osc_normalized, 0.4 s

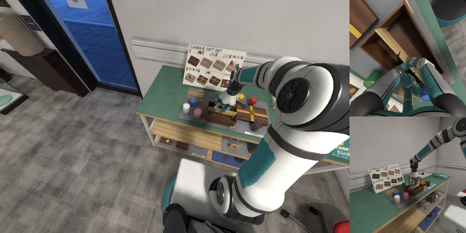R 540 32 97, 0 -1 -100, 1 100 -1, 51, tips 0 28 100, 7 -1 146, 21 30 147, -21 30 147, -7 -1 146. Base. Camera 10 206 697, 54 15 -83, 27 -96 0

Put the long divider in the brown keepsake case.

[0.001, 0.004, -0.038, 0.002, -0.011, 0.000, 0.35, 0.000, 0.000, 0.000, 0.000, 0.000, 0.000, 0.000, 0.000, 0.000, 0.000, 0.000, 0.000, 0.000, 0.000, 0.000, 0.000, 0.000, 0.000]
